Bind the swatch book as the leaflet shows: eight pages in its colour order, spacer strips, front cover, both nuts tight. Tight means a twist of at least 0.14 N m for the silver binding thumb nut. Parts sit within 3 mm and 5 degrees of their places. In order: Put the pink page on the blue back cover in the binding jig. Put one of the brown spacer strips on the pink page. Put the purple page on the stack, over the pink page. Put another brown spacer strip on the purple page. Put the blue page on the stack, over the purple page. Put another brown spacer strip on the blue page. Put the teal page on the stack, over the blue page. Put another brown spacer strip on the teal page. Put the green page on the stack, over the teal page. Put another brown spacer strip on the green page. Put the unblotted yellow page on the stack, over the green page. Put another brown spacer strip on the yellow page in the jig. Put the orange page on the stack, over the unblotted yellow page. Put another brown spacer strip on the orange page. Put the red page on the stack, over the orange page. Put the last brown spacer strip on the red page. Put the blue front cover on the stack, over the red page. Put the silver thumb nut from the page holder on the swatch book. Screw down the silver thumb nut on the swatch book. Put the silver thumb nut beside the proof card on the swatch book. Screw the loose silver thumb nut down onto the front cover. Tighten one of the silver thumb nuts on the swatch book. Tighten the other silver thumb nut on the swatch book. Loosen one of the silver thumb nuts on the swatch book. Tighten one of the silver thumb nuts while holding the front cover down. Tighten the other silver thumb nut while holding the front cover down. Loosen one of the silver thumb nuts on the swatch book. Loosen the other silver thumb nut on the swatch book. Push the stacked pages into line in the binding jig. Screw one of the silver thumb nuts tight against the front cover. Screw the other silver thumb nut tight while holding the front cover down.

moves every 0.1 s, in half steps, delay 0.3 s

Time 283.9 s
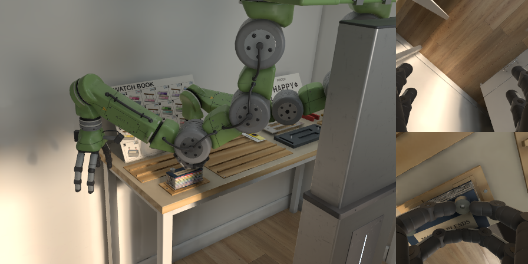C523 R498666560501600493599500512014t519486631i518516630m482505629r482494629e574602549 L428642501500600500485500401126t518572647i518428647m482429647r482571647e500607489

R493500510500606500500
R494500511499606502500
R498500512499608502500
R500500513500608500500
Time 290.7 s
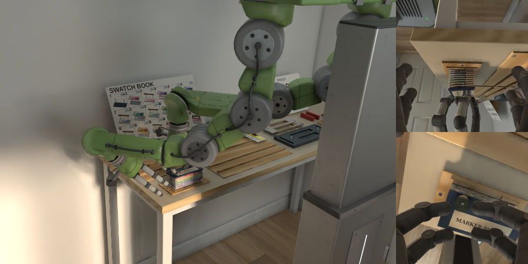C523 R486664551500600500550500587022t519481631i518519630m482519631r482481630e563595545 L465663535557570543440500580126t518572647i518428647m482429647r482571647e505611491

hold
R503504499503500504500
R504508500503500506500
R505508498503500506500
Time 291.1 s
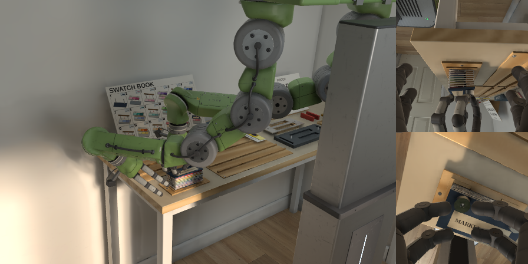C523 R486664551500600500547500588022t519481631i518519630m482519631r482481630e563595545 L465663535557570543440500580126t518572647i518428647m482429647r482571647e505611491

R505508498503500506500
hold
R504502500501500503500
hold
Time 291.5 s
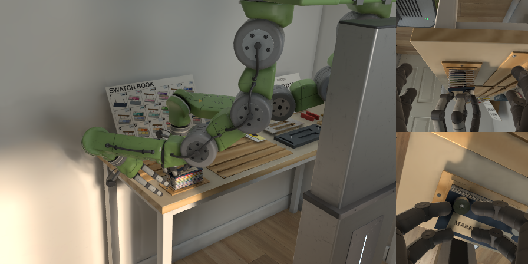C523 R486666551497600502547500588022t519481631i518519630m482519631r482481630e565597544 L465663535557570543440500580126t518572647i518428647m482429647r482571647e505611491

hold
Rr500500501
R504502502t500503500i500497500m500498500r500502501
Rt500505500i500495500m500495500r500504501
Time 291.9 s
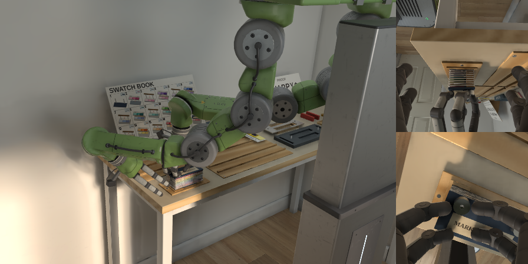C523 R486666551495600503547500588022t519481631i518519630m482518630r482481630e567598544 L465663535557570543440500580126t518572647i518428647m482429647r482571647e505611491

Rt500505500r500504501
Rt500499500i500498500m500496501r500504501
Ri500501500m500496501r500504501
Rm500495500r500505500
Rm500495500r500505500
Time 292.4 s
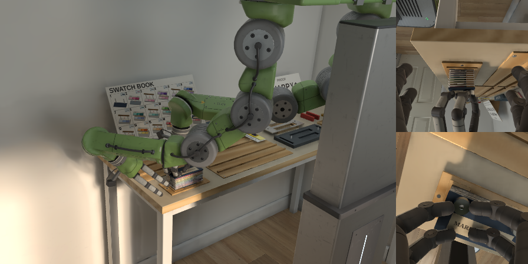C523 R486666551495600503547500588016t519484631i518516631m482514630r482485630e567598544 L465663535557570543440500580126t518572647i518428647m482429647r482571647e505611491

Rm500495500r500505500
R503502499m500496501r500504501
Rm500496501r500504501
Rt500502499i500499499m500499500r500502500
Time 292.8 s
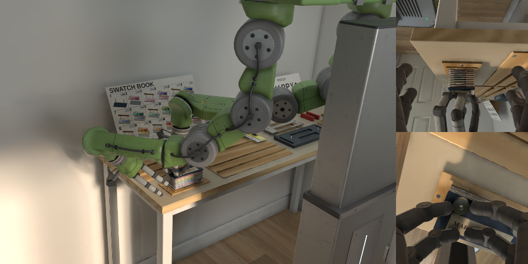C523 R486666551495600503547500588019t519482631i518517631m482509630r482490630e567598544 L465663535557570543440500580126t518572647i518428647m482429647r482571647e505611491

Rt500508496i500490495m500492495r500508495
Rt500514493i500481490m500484489r500515489
Rt500516491i500477486m500479484r500521485
hold
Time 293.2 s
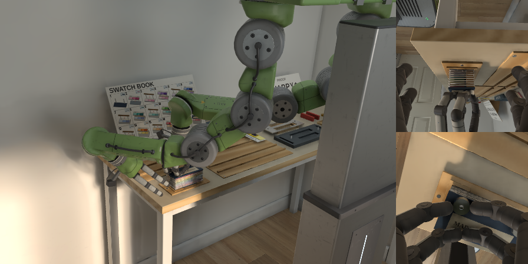C523 R486666551495600503547500588018t519483630i518517631m482506630r482493630e566598544 L465663535557570543440500580126t518572647i518428647m482429647r482571647e505611491

Rt500516491i500477486
hold
hold
R503502499500508500500
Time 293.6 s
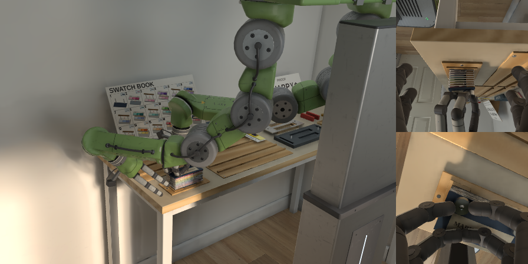C523 R486666551494600503547500588014t519485630i518515630m482505629r482494629e567598544 L465663535557570543440500580126t518572647i518428647m482429647r482571647e505611491

R503502499500514500500
R501502498500522500500
R501502498500530500500
R502502496500532500500
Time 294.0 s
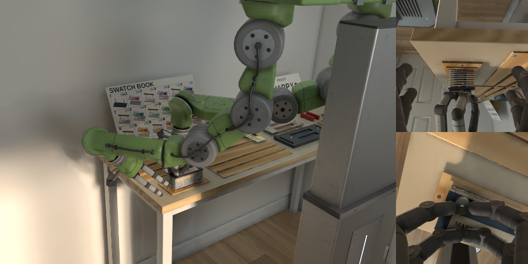C523 R486666551494600503550500587014t519486630i518516630m482505629r482495629e567598544 L465663535557570543440500580126t518572647i518428647m482429647r482571647e505611491

R500502496499532497500
R500502496499532497500
R502502496500532500500
R502502496500532500500
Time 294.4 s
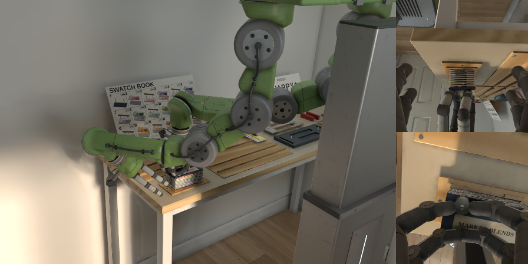C523 R485666550495600504566500575014t519486630i518516630m482505629r482495629e566598543 L465663535557570543440500580126t518572647i518428647m482429647r482571647e505611491

R501502498500530500500
R503502499500520500500
hold
R504502500
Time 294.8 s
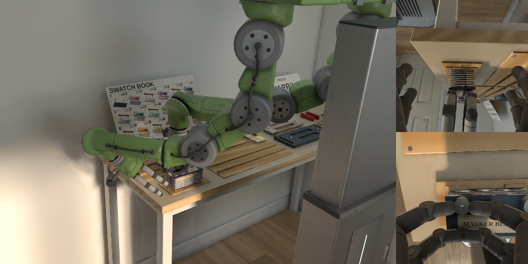C523 R485666549496600505581500558014t519486630i518516630m482505629r482495629e564598543 L465663535557570543440500580126t518572647i518428647m482429647r482571647e505611491

hold
hold
hold
hold
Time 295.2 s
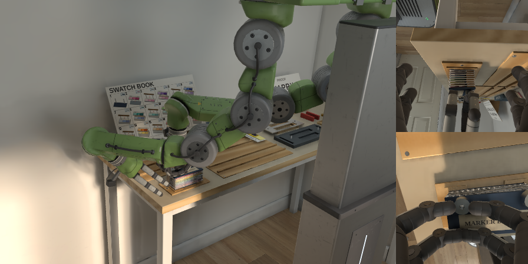C523 R484666549496600506585500553014t519486630i518515630m482505629r482495629e564598543 L465663535557570543440500580126t518572647i518428647m482429647r482571647e505611491

hold
hold
hold
hold
hold
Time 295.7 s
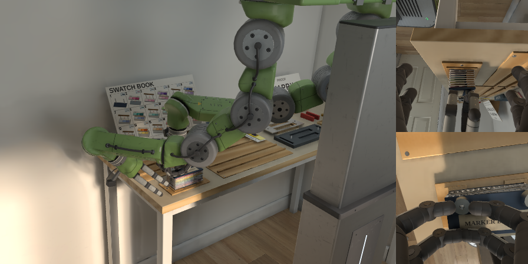C523 R484666549496600506585500553014t519486630i518515630m482505629r482495629e564598543 L465663535557570543440500580126t518572647i518428647m482429647r482571647e505611491

hold
hold
Rt499510494i501484491m500486491r500514491
Rt500503498i500496498m500496498r500504498
Rt500499500i500501500m500501500r500499500
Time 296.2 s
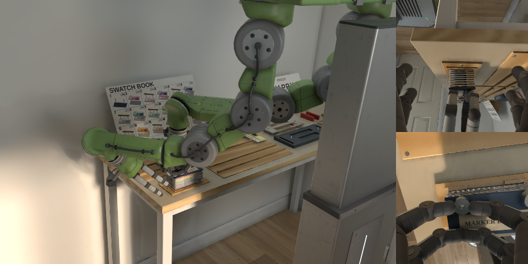C523 R484666549496600506585500553014t519486630i518515630m482505629r482495629e564598543 L465663535557570543440500580126t518572647i518428647m482429647r482571647e505611491

Rt500498500
Rt500498500i500502500m500502500r500498500
Rt500497500i500503500m500502500r500498500
Rt500494500i500507500m500509500r500492500
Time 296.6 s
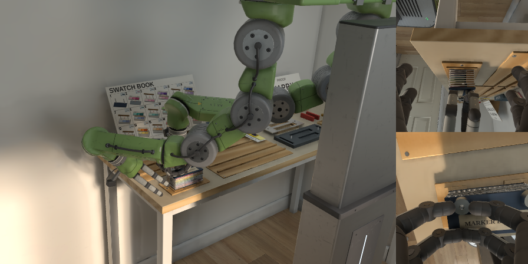C523 R484666549496600506585500553015t519485630i518516630m482506630r482494629e564598543 L465663535557570543440500580126t518572647i518428647m482429647r482571647e505611491

Ri500505500m500514501r500490501
Rt499499500i500502500m500515502r500489502
Rt499502500i500498500m500513502r500490502
Ri500497500m500509502r500492502
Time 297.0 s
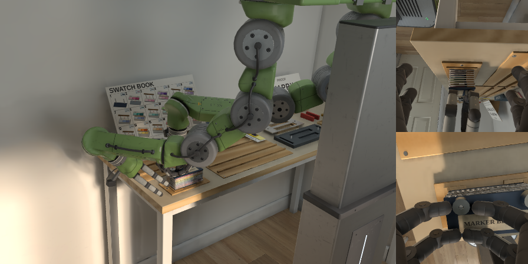C523 R485667549497600505585500553025t519480630i518521630m482510629r482489629e564598543 L465663535557570543440500580126t518572647i518428647m482429647r482571647e505611491

Ri500497500r500493502
Rt500501500m500504502
hold
Rm500502502r500498502
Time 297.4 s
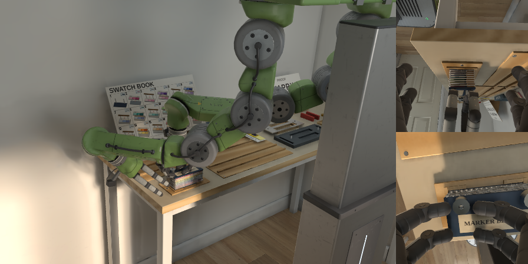C523 R485666549497600505585500553023t518481630i518520630m482522629r482480630e564598543 L465663535557570543440500580126t518572647i518428647m482429647r482571647e505611491

R503502499498502499500m500501503
R503500499493504496500m500500503r500499502
R503498499488508493500m500499502
R502498496486514493500m500498502r500501501
R501498498486518493500r500503499
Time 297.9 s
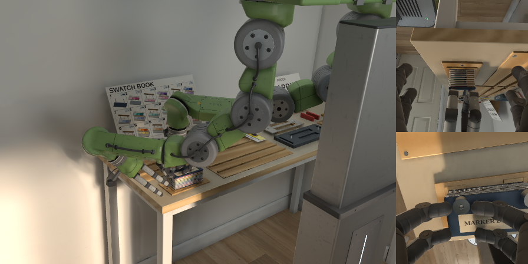C523 R485666549498600504585500552021t518481630i518519630m482523630r482478631e563597543 L465663535557570543440500580126t518572647i518428647m482429647r482571647e505611491

R499496497493518496500m500498501
R499496497498516499500m500497499
hold
Rr500501500
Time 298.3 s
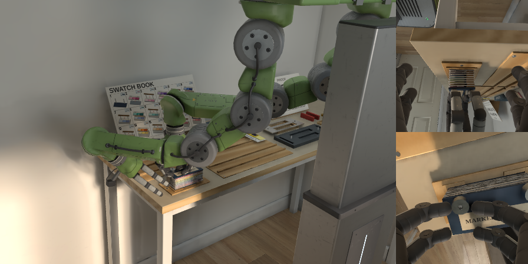C523 R484666549503600494590500543021t518481630i518519630m482521633r482479631e560595546 L465663535557570543440500580126t518572647i518428647m482429647r482571647e505611491

Rm500500499
Rm500500499
R503500499500504500500
R501500498500512500500
R500498500499520502500
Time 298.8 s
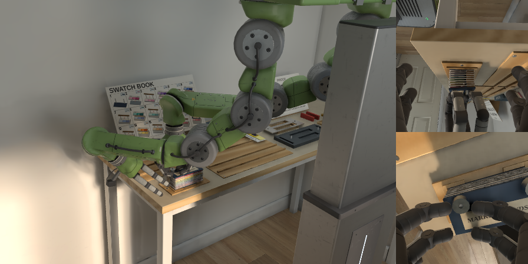C523 R484666548503600494593500538021t518481630i518519630m482519631r482481631e559594546 L465663535557570543440500580126t518572647i518428647m482429647r482571647e505611491

R500498500499522502500
R501498498500520500500
R501498498500512500500
R503498499500500500500
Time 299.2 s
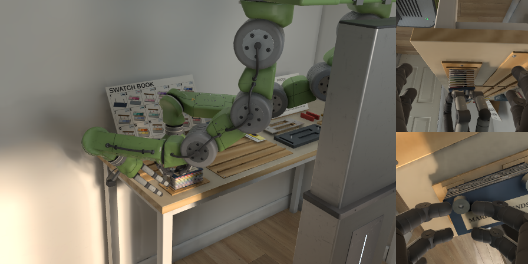C523 R484666548502600493595500530021t518481630i518519630m482519631r482481631e559595546 L465663535557570543440500580126t518572647i518428647m482429647r482571647e505611491

R504498500500488500500
R506498501500480500500
R506498501500478500500
R506498501502480501500
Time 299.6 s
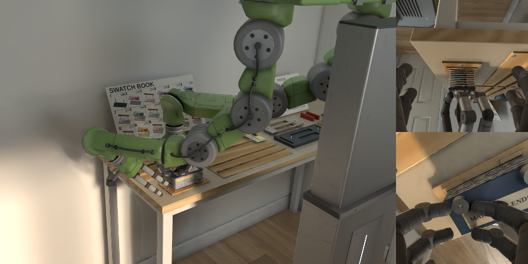C523 R483666548502600493598500522021t518481630i518519630m482519631r482481631e559595546 L465663535557570543440500580126t518572647i518428647m482429647r482571647e505611491

hold
R503500499500496500500
R503498499
hold
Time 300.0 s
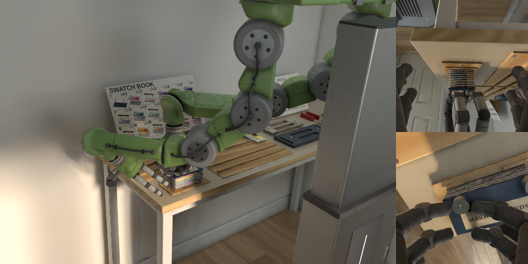C523 R484666549503600494593500536021t518481630i518519630m482519631r482481631e559595546 L465663535557570543440500580126t518572647i518428647m482429647r482571647e505611491

R503496499500506500500
R501488498500518500500
R499482497499534502500
R496484498499550502500
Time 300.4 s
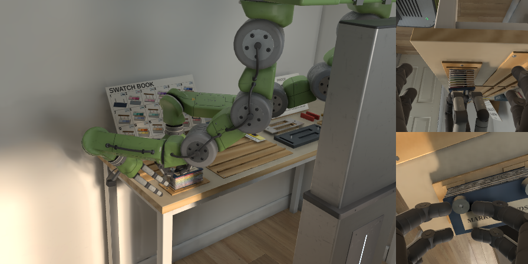C523 R484666548503600494593500538021t518481630i518519630m482519631r482481631e559595546 L465663535557570543440500580126t518572647i518428647m482429647r482571647e505611491

R498490504500568500500
R504494514500586500500
R513498523500598500500
R524498533500602500500
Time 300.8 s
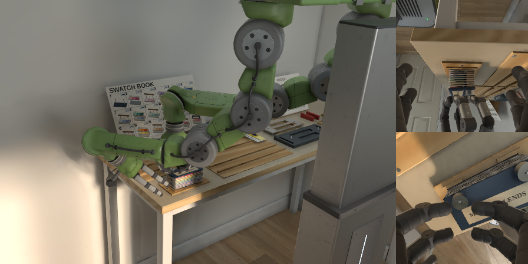C523 R483663548501600493599500514021t518481630i518519630m482519631r482481631e560595546 L465663535557570543440500580126t518572647i518428647m482429647r482571647e505611491

R530498538500602500500
R534500543500604500500
R532498542500604500500
R529498540500602500500
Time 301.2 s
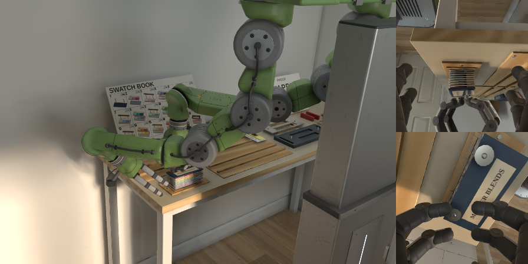C523 R485663553496600494585500447021t518481630i518519630m482519631r482481631e565600547 L465663535557570543440500580126t518572647i518428647m482429647r482571647e505611491

R524500535500604500500
R519500528501604498500
R512498520501598498500
R509500514500586500500
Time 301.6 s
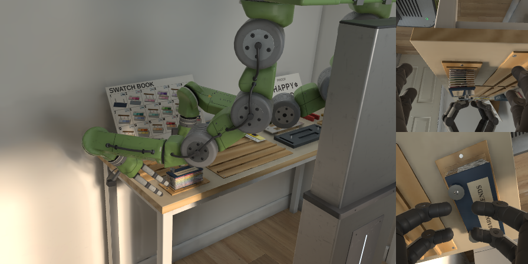C523 R491662562493600498523500403021t518481630i518519630m482519631r482481631e572605549 L465663535557570543440500580126t518572647i518428647m482429647r482571647e505611491

R507502508500570500500
R506510505500552500500
R505514503500536500500
hold
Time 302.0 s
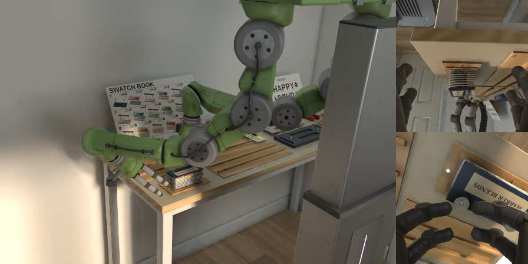C523 R494663567494600504452500412021t518481630i518519630m482519631r482481631e574607550 L465663535557570543440500580126t518572647i518428647m482429647r482571647e505611491

R503500499500504500500
R503498499
hold
hold
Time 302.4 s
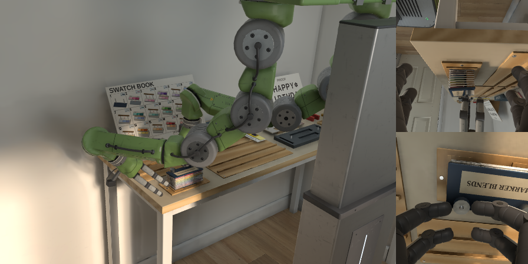C523 R495665568496600505429500429021t518481630i518519630m482519631r482481631e573607550 L465663535557570543440500580126t518572647i518428647m482429647r482571647e505611491

R502500501
R502502501
R500504500
R500502500
R502500501
hold
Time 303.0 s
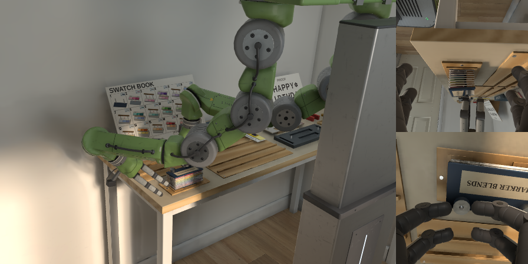C523 R495666568496600505429501429021t518481630i518519630m482519631r482481631e573607550 L465663535557570543440500580126t518572647i518428647m482429647r482571647e505611491

hold
Rt500501500i500499500m500499500r500501500
Rt500505500i500495500m500495500r500505500
hold
Rt500501500i500495500m500495500r500505500
Rt500498500i500501500m500495500r500505500
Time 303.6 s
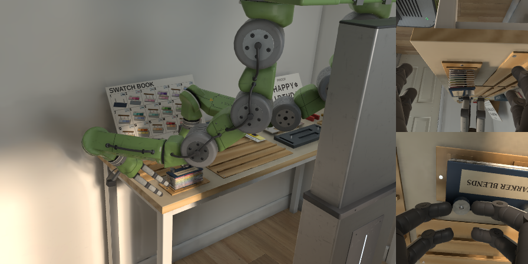C523 R494666569496600505429500429020t518482630i518518630m482518631r482482631e573607550 L465663535557570543440500580126t518572647i518428647m482429647r482571647e505611491

Rm500495500r500505500
Rm500495500r500505500
Rm500495500r500505500
Rm500495500r500505500
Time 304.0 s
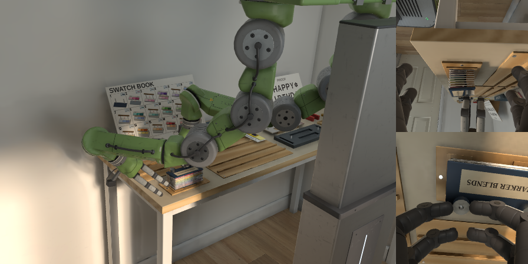C523 R494666569496600505429500429018t518482631i518517631m482512631r482488631e573607550 L465663535557570543440500580126t518572647i518428647m482429647r482571647e505611491

Rt500503499i500498499m500499499r500502499
Rt500509496i500488495m500491494r500510494
Rt500515492i500480488m500483487r500517487
Rt500516490i500477485m500479484r500520484
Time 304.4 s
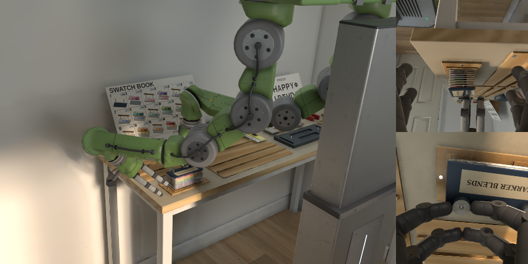C523 R494666569496600505429500429019t518482631i518517631m482507631r482493631e573607550 L465663535557570543440500580126t518572647i518428647m482429647r482571647e505611491

Rt500515491i500478486m500480485
Rt500516491i500477486m500480486r500520486
hold
hold
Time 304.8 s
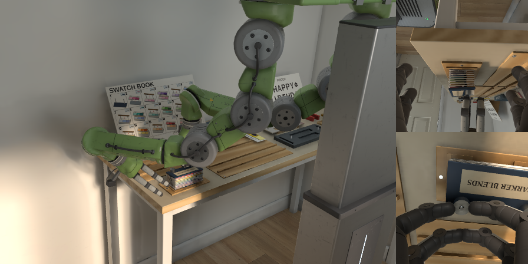C523 R495666569496600505429501429014t518485630i518515630m482505629r482495629e573607550 L465663535557570543440500580126t518572647i518428647m482429647r482571647e505611491

hold
hold
hold
R503500499499502502500
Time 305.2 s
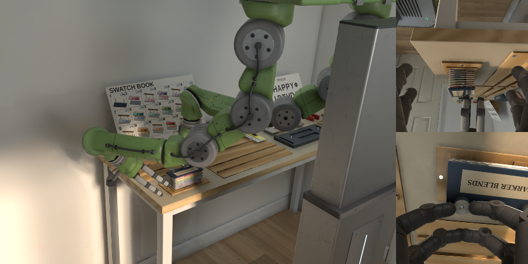C523 R495666569496600505429500429014t518486630i518516631m482505629r482495629e573607550 L465663535557570543440500580126t518572647i518428647m482429647r482571647e505611491

R504500500499510502500
R506500501500520500500
R505500503500532500500
R507500504502540501500
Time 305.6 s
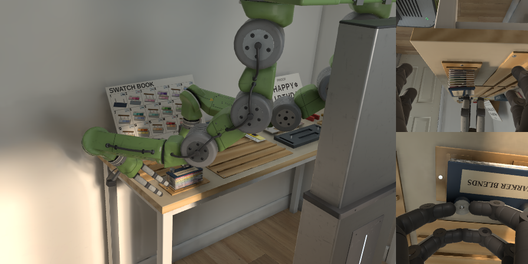C523 R495666569495600505428500430014t518486630i518516631m482505629r482495629e573607550 L465663535557570543440500580126t518572647i518428647m482429647r482571647e505611491

R508500502502544501500
R508500502500546500500
R508500502500546500500
R509500500500546500500
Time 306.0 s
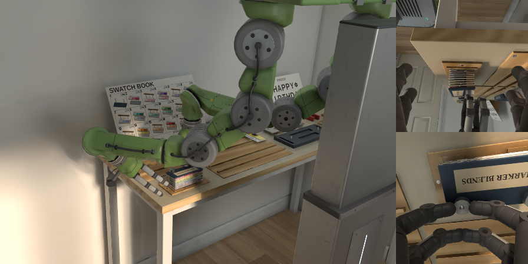C523 R495666569496600506413500450014t518486630i518516631m482505629r482495629e573608550 L465663535557570543440500580126t518572647i518428647m482429647r482571647e505611491

R509500500500546500500
R509500500500546500500t501515490i499476484
R510500498500546500500
R510500498500544500500
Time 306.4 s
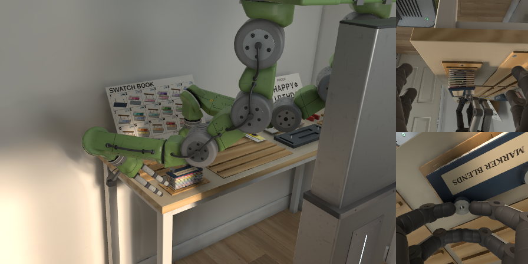C523 R497666570499600507401500483014t518486630i518516631m482505629r482495629e573608550 L465663535557570543440500580126t518572647i518428647m482429647r482571647e505611491

R508500497500544500500
R508500497500542500500
R506500497500528500500
hold
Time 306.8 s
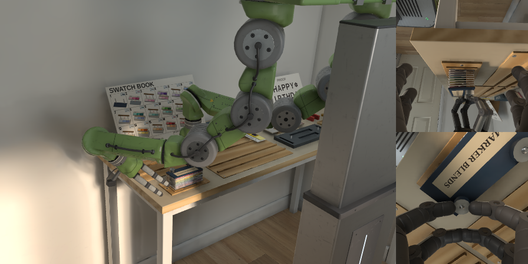C523 R499666570501600507401500517014t519486630i518515630m482505629r482495629e573608550 L465663535557570543440500580126t518572647i518428647m482429647r482571647e505611491

hold
R503498499
hold
hold
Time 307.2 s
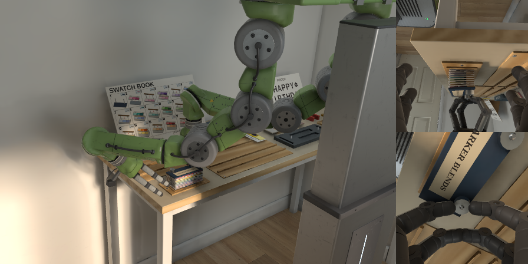C523 R500666570503600506406500533014t519486630i518515630m482505629r482495629e573609550 L465663535557570543440500580126t518572647i518428647m482429647r482571647e505611491

hold
Rt499513492i500479487m500483488r500517488
Rt500506497i500490496m500492496r500508496
Rt500499500i500499500m500501500r500499500
Ri500501500m500502500r500498500
Rt500498500i500502500m500503500r500497500
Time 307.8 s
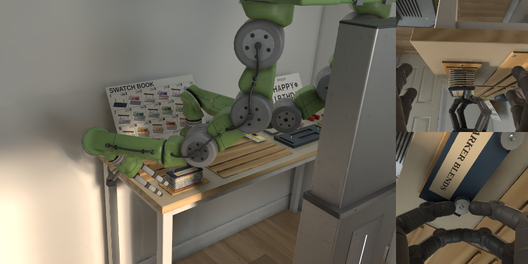C523 R500666570503600506405500533014t518486631i518515631m482505629r482495629e573609550 L465663535557570543440500580126t518572647i518428647m482429647r482571647e505611491

Rt500498499i500502499m500503499r500497499
Rt500496500i500504500m500505500r500495500
Rt500495500i500506500m500510501r500489501
Rt500498500i500504500m500509501
Rt500501500i500501500m500507501
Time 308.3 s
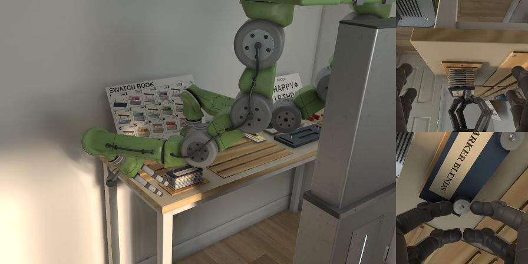C523 R500666570503600506405501533019t519483631i518518631m482509629r482491629e573609550 L465663535557570543440500580126t518572647i518428647m482429647r482571647e505611491

Ri500497500r500498500
hold
hold
R500490500500488500500
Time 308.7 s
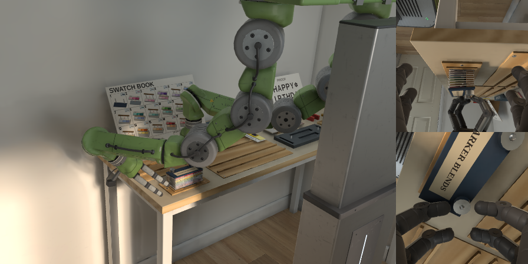C523 R500666570503600506405501533026t519480631i518522631m482518630r482481631e573609550 L465663535557570543440500580126t518572647i518428647m482429647r482571647e505611491

R493480496502474501500
R467482476502458501500
R438490454500444500500
R419494444500428500500
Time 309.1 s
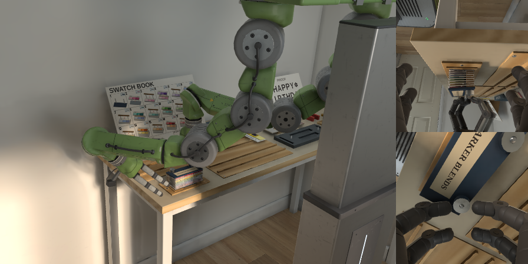C523 R499665570502600507404500527022t519481631i518519631m482519630r482481631e573608550 L465663535557570543440500580126t518572647i518428647m482429647r482571647e505611491

R421496445500418500500
R447496463499424502500
R481498485499438502500
R498508495499452502500
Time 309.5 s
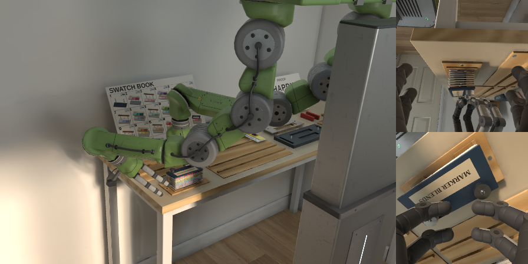C523 R485663560500600507402501480022t519481631i518519631m482519630r482482631e564603547 L465663535557570543440500580126t518572647i518428647m482429647r482571647e505611491

R501512498499466502500
R501510498499482502500
hold
hold
